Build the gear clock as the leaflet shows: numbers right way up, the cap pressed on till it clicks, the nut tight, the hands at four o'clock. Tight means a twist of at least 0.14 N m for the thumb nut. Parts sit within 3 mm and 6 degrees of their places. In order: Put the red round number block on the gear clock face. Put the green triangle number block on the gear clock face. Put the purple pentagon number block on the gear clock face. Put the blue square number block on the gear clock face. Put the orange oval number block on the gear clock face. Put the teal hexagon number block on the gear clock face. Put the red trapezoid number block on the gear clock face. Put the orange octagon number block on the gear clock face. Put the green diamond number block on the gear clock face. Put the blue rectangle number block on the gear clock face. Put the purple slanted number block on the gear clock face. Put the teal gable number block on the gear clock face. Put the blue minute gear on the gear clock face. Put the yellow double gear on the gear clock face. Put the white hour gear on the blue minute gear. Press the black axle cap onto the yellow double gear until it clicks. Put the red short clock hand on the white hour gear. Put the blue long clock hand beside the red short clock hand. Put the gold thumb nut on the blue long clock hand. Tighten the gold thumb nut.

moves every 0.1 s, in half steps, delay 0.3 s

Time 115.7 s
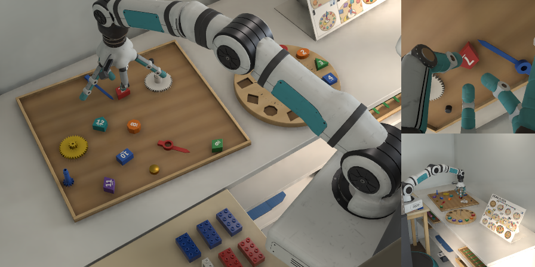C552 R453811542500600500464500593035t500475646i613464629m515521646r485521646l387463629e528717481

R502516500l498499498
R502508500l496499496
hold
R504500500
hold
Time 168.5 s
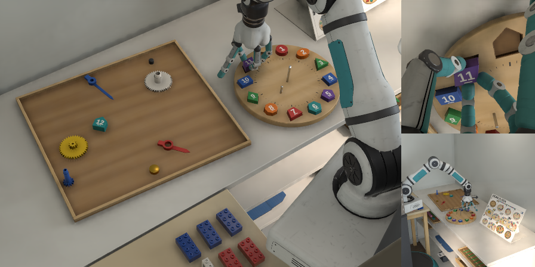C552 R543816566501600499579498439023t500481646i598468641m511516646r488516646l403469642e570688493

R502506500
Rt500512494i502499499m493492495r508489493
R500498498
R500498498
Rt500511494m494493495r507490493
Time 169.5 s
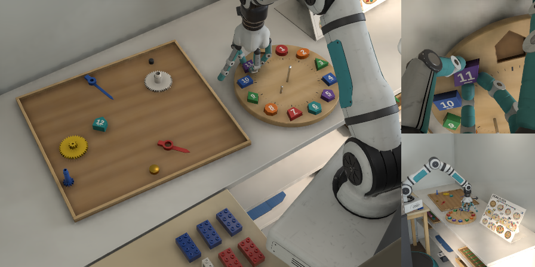C552 R543817566501600499579498439025t500480646i599467640m512517646r487517647l404469643e570689494

Rt500498500i502500499m501501500r499501500l499499499
Rt500495500m502503500r498503499
Rt500495500
Rt500496500m501501500l497499498
R500496498t500497500r499501500
R498478498
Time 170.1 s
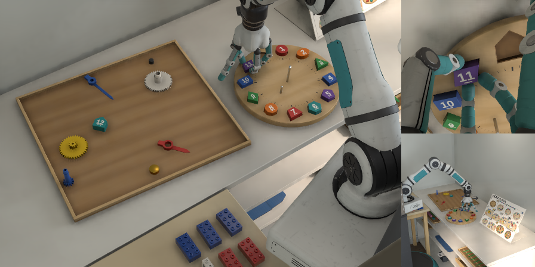C552 R543817566501600499579498439031t500477646i599468641m513519646r486519646l405469643e570689494

R496452496t500501500i505498496m501500500l493498496
R473442482500482500500i509497493m501501500l489497492
R440452466500456500500i509497493r500500501l492498494
R413470453500432502500i507498494l489497491
R401488446498414502500i505498495l491497492
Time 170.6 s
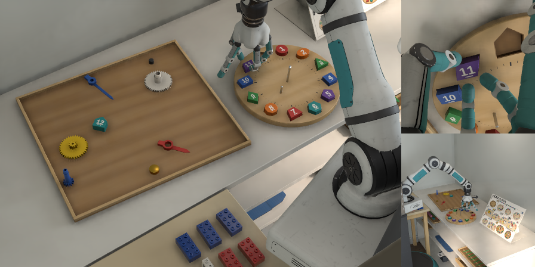C552 R542811565501600499580498440035t500474646i602467639m514520646r485521646l402468641e570684490

R401496446498406502500
R405498450498406502500t500499501
R411496453500406502500i503499498l498499498
R416498455500404502500
R418498455498404502500i504499496
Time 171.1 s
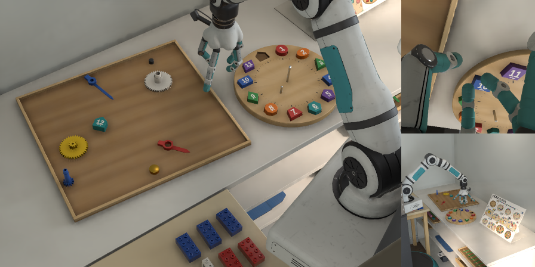C552 R517806552501600499599499510035t500475646i608465633m515521646r485521647l389464630e559683482

R418498457498406502500
R420498457500406502500
R422498457500406502500
R420496457498406502500
R418498457498406502500
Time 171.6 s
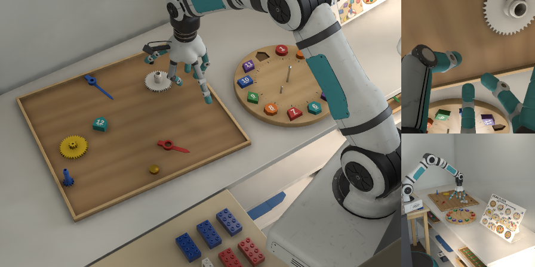C552 R494806540501600500552500585036t500474647i612464630m515521646r485521647l387463629e548685477

R416498455500404502500
R414496455500404502500
R411496453500406502500
R407498450500406502500
R407500448500410502500
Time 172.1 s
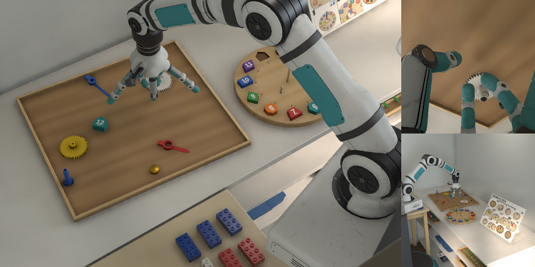C552 R470805528501600500464500593036t500474647i613463629m515521646r485521647l387463629e537691472

R409500451500420500500
R426508460500442500500
R453518473500466502500
R479516489500484502500
R494506498
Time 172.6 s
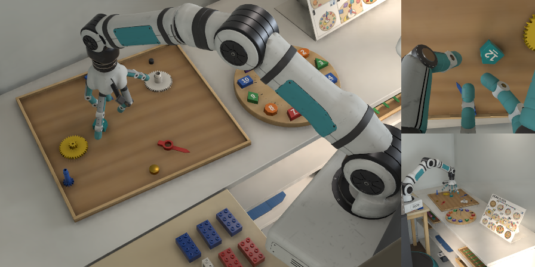C552 R445806514501600500407501537036t500474647i613463629m515521646r485521647l387463629e525704467

R502498500
hold
hold
hold
hold
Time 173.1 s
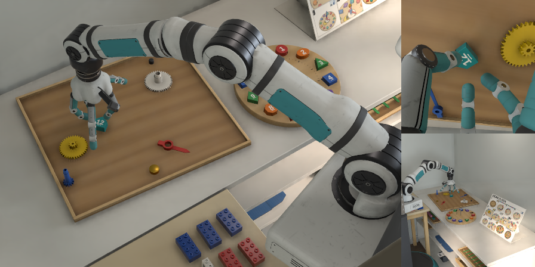C552 R440809511500600500404500527036t500474647i613463629m515521646r485521647l387463629e523707466

R504498502
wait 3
R504506500t500498500m502502501r498502500
R504516500500498500500t500497500m503503501r497503500
R502526500r498503500
R502530500m501502500
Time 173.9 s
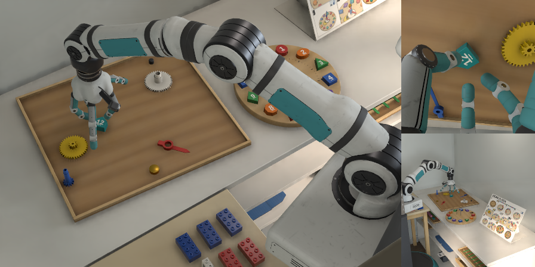C552 R440809512500600500404500527037t500473647i613463629m515521646r485521647l387463629e523707466

R502530500
R502524500
R504518500
R502510500
hold
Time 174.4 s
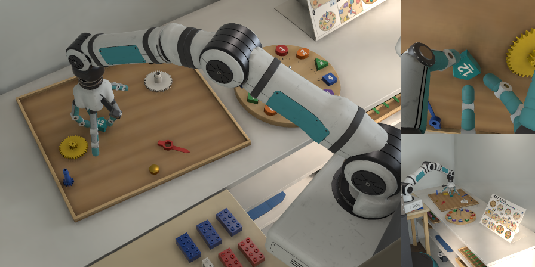C552 R440818512501600500403500526043t500471647i613463629m517524647r483524647l387463629e521711467

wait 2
R504498500t500505500m498497500r502497500
Rt500508500m496494500r504494500
Rt500510500m494492500r506491500
Rt500502499m496495499r504495499
Rt500506496i498501502m497496497r503496497l501501502
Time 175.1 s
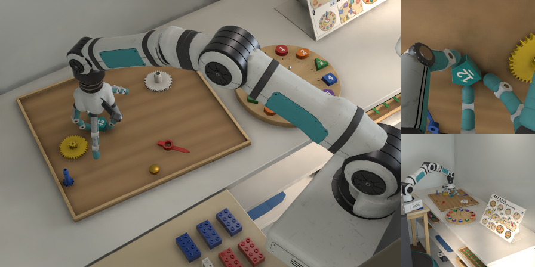C552 R440819512500600500403500526037t500475647i613463629m516522647r484522647l387463629e521712467

Rt500512493i495502505m494492494r506492494l505502504
Rt500517491i494502505m493490493r508490493l506502505
Ri494502505l506502505
R502482500t500515493i494502505l506502505
R504454500t500514493i494502505l506502505
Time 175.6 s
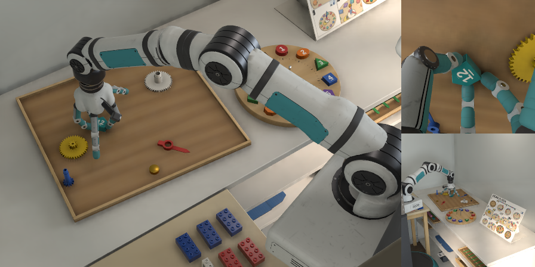C552 R440819512500600500403500526033t500476647i609465633m515520647r485520647l392465633e521712468

R512424505500498502500i494502504m492490494l506502504
R525402513498496500500i494502504l506502504
R547408525498492500500i494502504l507502504
R572440538500486500500i494502504l507502504
R591470551500484500500l507502504
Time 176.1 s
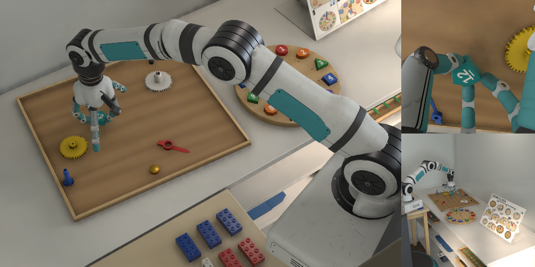C552 R442808513500600500403500525033t500477646i600468639m515520646r486520647l399468639e525703467

R603488558500480500500r507489494l507502503
R611496561500478498500
R613498561500476498500
R611498561500476500500
R611498561500476500500
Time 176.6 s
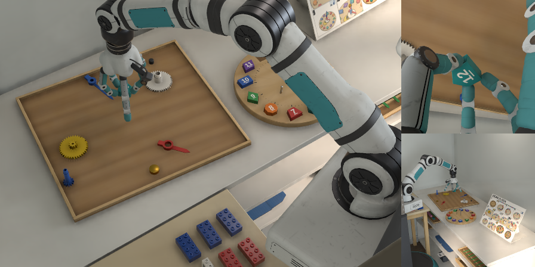C552 R467796527500600500400500508033t500477646i594470643m515520646r485520647l411471645e540688471

R611498561500474498500
R611498561500474498500
R611498561500474500500
R611498561500474500500
R611498561500474498500
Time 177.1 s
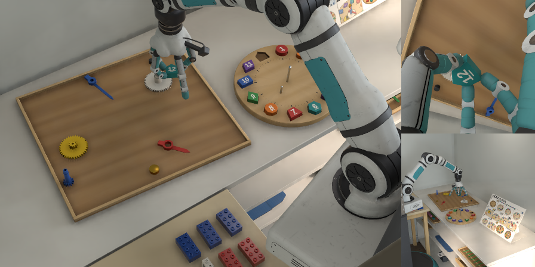C552 R497796544500600500401500484033t500477646i594470644m515520646r485520647l411471645e554681477

R611500559500476498500
R611500559502476500500
R611498561502478500500
R607502558500480498500
R601510554500482498500
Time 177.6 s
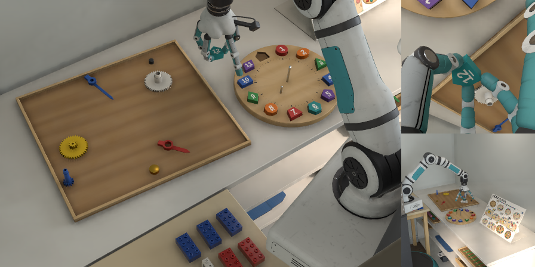C552 R528796561499600500408499460033t500477646i594470644m515520646r485520647l411471645e567680484

R586530545502484498500
R560560532502490500500
R533572518500496500500
R514564507
R504542500
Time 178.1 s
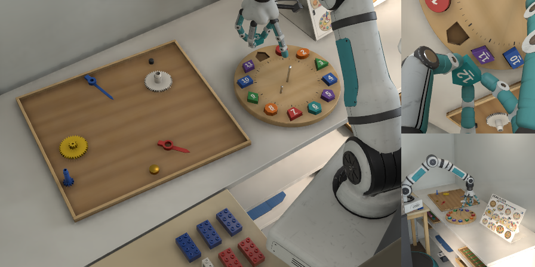C552 R551802574500600500415500447033t500477646i594470644m515520646r485520647l411471645e576686493

R502518496
R500502496502500500500
R500496498
hold
hold
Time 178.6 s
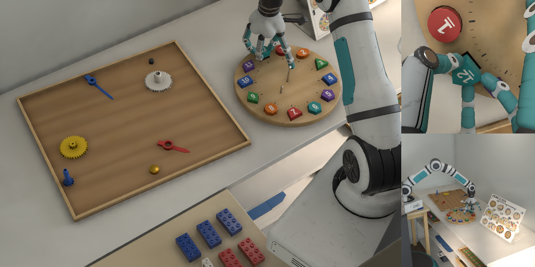C552 R554814576500600499416500446033t500477646i594470644m515520646r485520647l411471645e575691497

R500498498
R498498496
hold
hold
hold
hold
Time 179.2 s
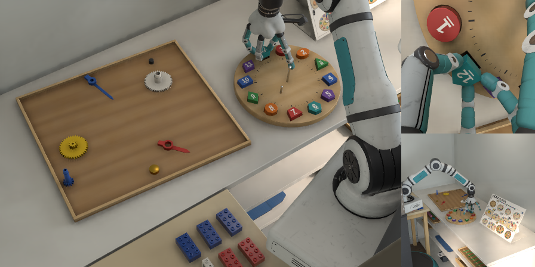C552 R554814576500600500416500446033t500477646i594470644m515520646r485520647l411471645e575691497

R502502498502500502500
R502504498
R502506498502500502500
R500510498
R500510498
R500508498
R502506498
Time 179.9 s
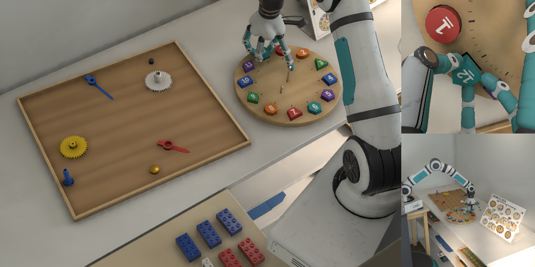C552 R554816576498600501416499446033t500477646i594470644m515520646r485520647l411471645e576691497

Rm494490495r508490494
R500500498
hold
hold
Rt500507497m496495498r504494497
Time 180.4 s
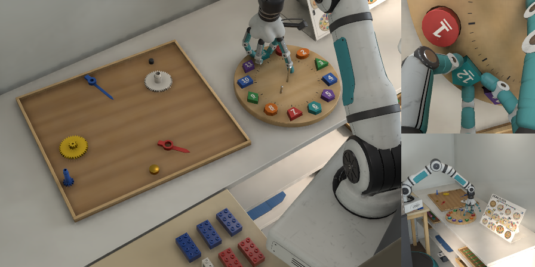C552 R554818576499600501416499446033t500477646i594470644m515520646r485520647l411471645e575692498

Rt500499500m499500500r500499500
Rm500501500r500501500
Rm501501500r500501500
Rt500499500r500501500
Ri501500499m501501500r499501500l498499499
Rt500495500i502499499m503503500r498503500l497499499
Rt500495500m503504500r497504500
Rt500495500
Rm502503500r498503500
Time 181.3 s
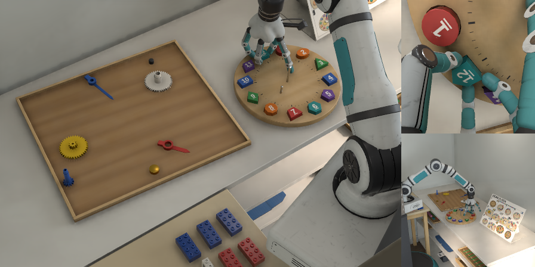C552 R554818576498600501416499446038t500474646i595470643m516522646r484522647l410471644e575692498

hold
Ri516495487m500501501r499500500l479493485
R502482498t500501500m499499500r501498499l479493486
R500454498t500506498i509497492m496495498r504494498l488496492
R494422494t500511496i496501503m494492496r507491496l504501503
R483400485t500510496i494502505m495493497l506502505
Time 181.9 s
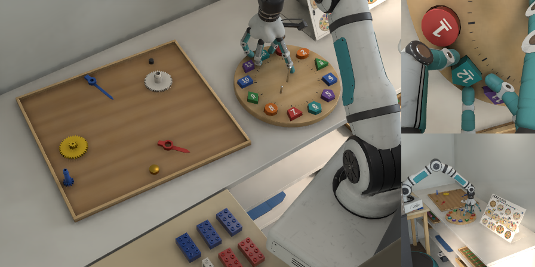C552 R554817576498600501416499446046t500470646i603466637m519525646r481525647l398467637e576691497

R464404468t500495502i504499497m502503502r497504502l495499496
R441434448t500491504i508498494
R422466433i507498494r496506503
R410486423498502498500
R405496418
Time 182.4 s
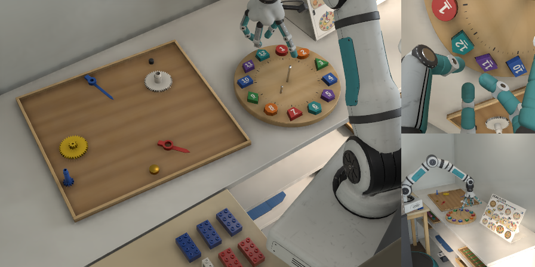C552 R548796571498600502416499446034t500475644i608465634m515520645r485520645l391465633e575679486

R403498418
R403498418
R405498416500502502500
R405498418
R405498418
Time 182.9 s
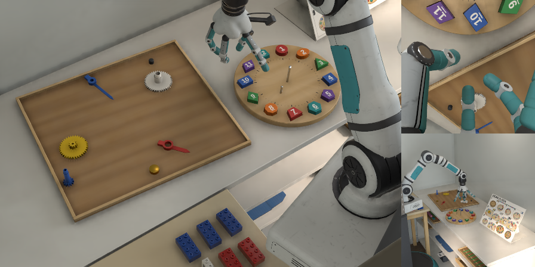C552 R522793550500600501415500447043t500470647i612464629m517524646r483524647l387464629e565674475

R403498418498500500500
R403498418498502500500
R405498418
R404498420
R404496420
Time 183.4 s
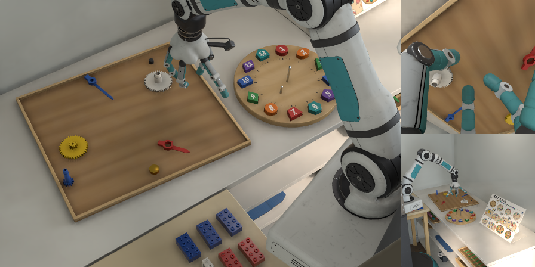C552 R495793527500600501415501448043t500470647i613464629m517524646r483524647l387464629e554674466

R405498418498502502500
R405498418
R407498418
R406496420
R404496420500502500500
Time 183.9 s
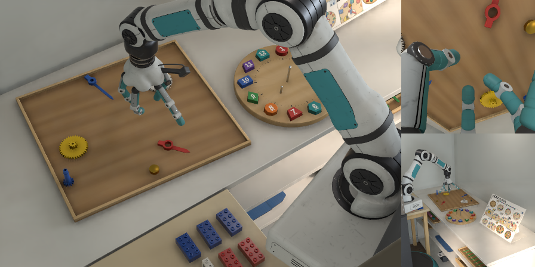C552 R468793504500600501414500449043t500470647i613464629m517524646r483524647l387464629e541678458

R405498418
R405498418
R410506425498500502500
R422520433
R443534451
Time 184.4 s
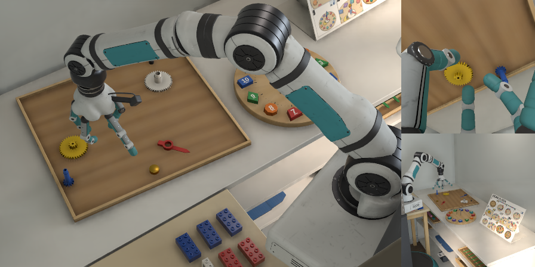C552 R438793479501600501413501450043t500470647i613464629m517524646r483524647l387464629e527690450

R471544474
R490536491
R500516498
hold
hold
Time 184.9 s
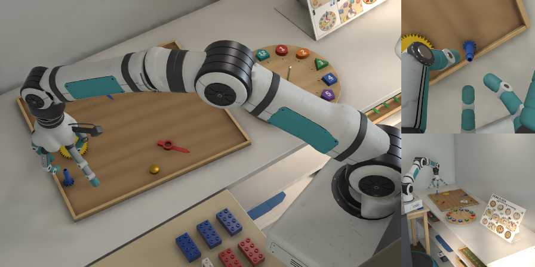C552 R425802468501600500413501450043t500470647i613464629m517524646r483524647l387464629e517703446

hold
hold
hold
R504498502
hold
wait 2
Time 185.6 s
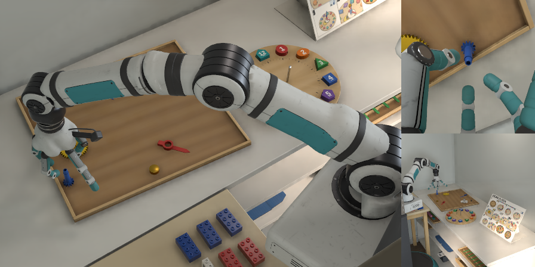C552 R424803468500600500413500450043t500470647i613464629m517524646r483524647l387464629e517703446

R504506500500504500500t500504500m498498500r502497500
R504516498500506500500t500507500m496495500r504494500
R504526498500506500500t500510500m494492500r506492500
R504530498t500505500m494492500r503496500
R504530498500504502500t500505500m497496500r503495500
R502526500500504502500t500501500m500499500r501499500
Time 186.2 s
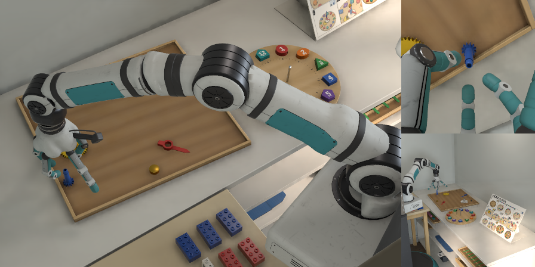C552 R425805468500600500412500453034t500476647i613464629m515521647r485520647l387464629e517704446

R502516500500504500500t500505498i499500501m498497498r503496498l501500500
R502508500t500501500i500499500m499499500r501498500l500500499
Rt500503499i500500501m498498499r502497499l500500499
R504500500t500507497i496501504m496495497r504494497l500499500
Rt500500501i500501500m500500501r501500500l496499496
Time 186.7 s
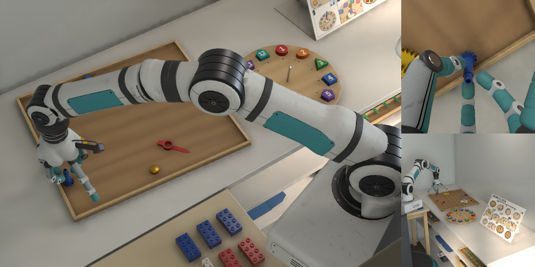C552 R425813467500600500410500456020t500483646i612464629m510514646r489515646l389464631e515707446

Rt500501500m500499500r501499500l496499497
Rt500503499i499500501m499498499r502497499l500500499
Rt500509495i496501503m495493496r505493496l504501503
Rt500497501i503498497m501501501r499501501l497499497
Rt500498501m501502501r499501501l496499497
